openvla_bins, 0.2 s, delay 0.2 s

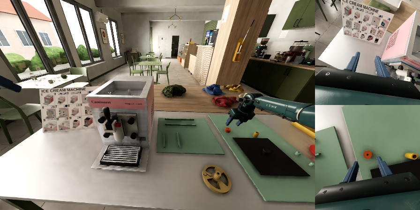R 482 119 671, 2 71 71, 100 2 -5, 54. L -471 -51 323, -13 35 93, 98 -10 18, 45. Base. Camera 531, 0 -86 -50

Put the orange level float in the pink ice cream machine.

128 131 131 128 128 129 126 128 128 128 128 128 128 104 128 128 128
